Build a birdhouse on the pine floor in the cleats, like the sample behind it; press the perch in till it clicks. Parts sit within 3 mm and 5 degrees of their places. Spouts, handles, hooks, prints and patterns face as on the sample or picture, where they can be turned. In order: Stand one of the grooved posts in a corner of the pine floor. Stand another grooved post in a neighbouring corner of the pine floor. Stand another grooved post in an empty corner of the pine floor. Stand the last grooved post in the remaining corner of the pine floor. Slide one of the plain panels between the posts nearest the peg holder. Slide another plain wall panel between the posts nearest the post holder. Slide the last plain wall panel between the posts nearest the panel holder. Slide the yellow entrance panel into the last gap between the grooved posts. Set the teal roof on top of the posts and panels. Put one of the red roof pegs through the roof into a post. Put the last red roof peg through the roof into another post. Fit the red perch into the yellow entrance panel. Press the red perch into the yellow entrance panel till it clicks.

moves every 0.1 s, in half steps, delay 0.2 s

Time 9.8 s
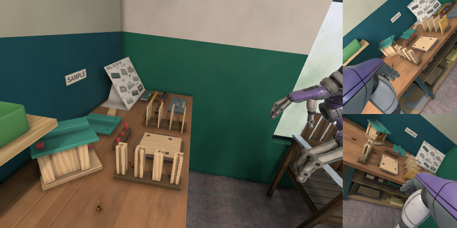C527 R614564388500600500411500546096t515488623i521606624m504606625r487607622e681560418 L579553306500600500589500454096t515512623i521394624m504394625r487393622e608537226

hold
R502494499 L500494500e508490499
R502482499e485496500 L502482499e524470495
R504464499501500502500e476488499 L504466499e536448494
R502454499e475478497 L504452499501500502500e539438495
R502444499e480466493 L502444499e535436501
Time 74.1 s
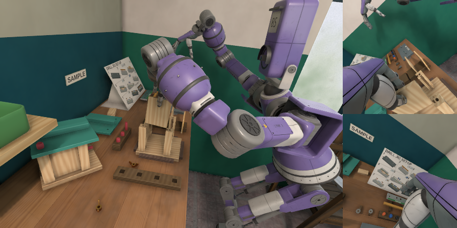C527 R519537514500600500408500539096t515488623i521606624m504606625r487607622e589538536 L496566404493600507487506401003t515463624i524445626m507444625r490458556e544554339

L500514500
hold
L500502500
hold
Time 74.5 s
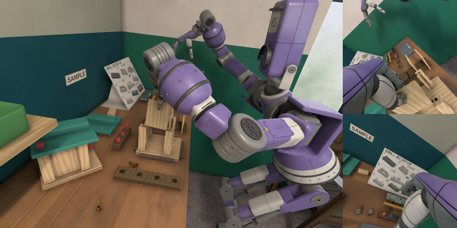C527 R519537514500600500408500539096t515488623i521606624m504606625r487607622e589538536 L496569404493600507490506401003t515463624i524445626m507444625r490458556e545556338

hold
L504502500499500498500
L506504500
L504508500
L500510500
L500508500
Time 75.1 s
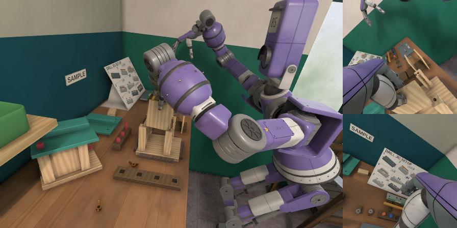C527 R519537514500600500408500539096t515488623i521606624m504606625r487607622e589538536 L497569403494600507490506401003t515463624i524445626m507444625r490458556e545556337

hold
hold
hold
L496512500499500496500
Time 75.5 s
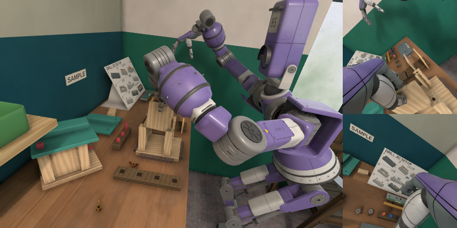C527 R519537514500600500408500539096t515488623i521606624m504606625r487607622e589538536 L497570404494600507490506401003t515463624i524445626m507444625r490458556e545557337

L489526500499500492500
L487546501497500488500e495512509
L488562503497500488500e496520506
L492580501e497534499
L496586501e504542490
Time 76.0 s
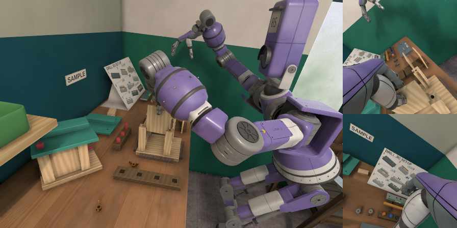C527 R519537514500600500408500539096t515488623i521606624m504606625r487607622e589538536 L495577403500600505490505401003t515463624i524445626m507444625r490458556e544560339

L500578500e507538486
L502566499e506530489
L500548500
L500528500
